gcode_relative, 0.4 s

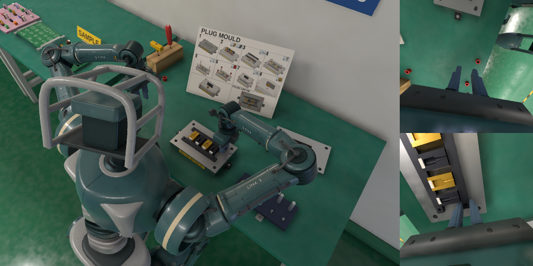R 408 -86 48, 0 0 -100, 100 1 0, 16. L 311 244 179, 2 -1 -100, -100 -1 -2, 24. Base. Camera -147 -395 944, 48 38 -79, 63 -77 2

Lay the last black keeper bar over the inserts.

T1 G91 G1 X0.0 Y0.0 Z-1.9 A-0.2 B0.0 C-0.5 S25.8
